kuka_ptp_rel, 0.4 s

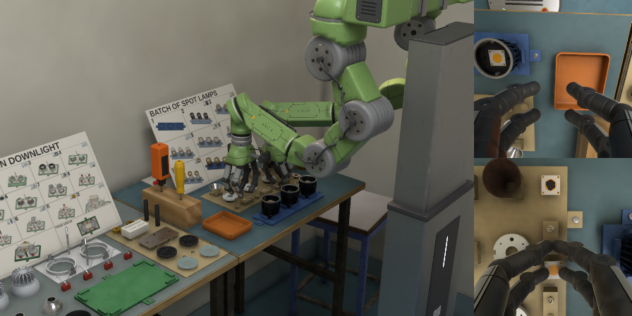R joints -25 -15 70 28 132 109 -11, 458 -87 36, 0 -26 -97, -100 -2 0, 0, tips 18 -7 147, 18 7 147, -18 14 147, -18 -13 147. L joints -2 -37 63 81 52 -137 -36, 391 186 115, 0 0 -100, 0 100 0, 29, tips 18 23 147, 18 -23 147, -18 -23 147, -18 23 147. Torso joints 794. Base. Camera -807 1560 995, 61 -69 -39, -75 -66 0

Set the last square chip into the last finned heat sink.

R: PTP_REL {A1 -2.44, A2 -2.50, A3 5.51, A4 2.05, A5 -4.46, A6 14.23, A7 13.40}
R: SET_thumb({thumb_x 0.0, thumb_y -1.6, thumb_z 0.3})
R: SET_index({index_x 0.0, index_y 2.3, index_z 0.8})
R: SET_middle({middle_x 0.0, middle_y 1.5, middle_z 0.6})
R: SET_ring({ring_x 0.0, ring_y -2.4, ring_z 0.8})
L: GRIP(29.3)
